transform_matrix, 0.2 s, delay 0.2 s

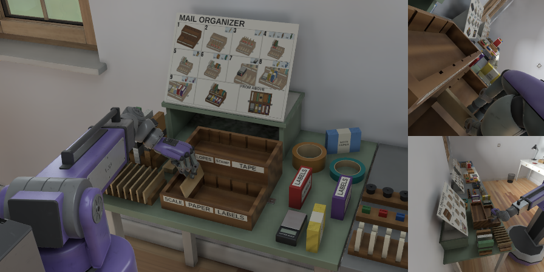R 588 -7 875, -4 -28 -96, 14 -95 28, 3, tips 16 39 122, 23 59 122, 7 55 123, -8 30 66, -17 31 58. Base. Camera -531 -626 1822, 75 38 -54, 41 -91 -7
matrix: 0.989 0.144 -0.041 0.588 0.127 -0.950 -0.284 -0.007 -0.080 0.276 -0.958 0.875; gripper: 0.003; thumb: 0.016 0.039 0.122; index: 0.023 0.059 0.122; middle: 0.007 0.055 0.123; ring: -0.008 0.030 0.066; little: -0.017 0.031 0.058
base: 0.000 0.000 0.000

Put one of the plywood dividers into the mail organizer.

matrix: 0.989 0.143 -0.044 0.587 0.141 -0.989 -0.048 -0.017 -0.050 0.041 -0.998 0.872; gripper: 0.000; thumb: 0.017 0.045 0.119; index: 0.022 0.057 0.121; middle: 0.006 0.052 0.122; ring: -0.009 0.030 0.064; little: -0.016 0.031 0.059
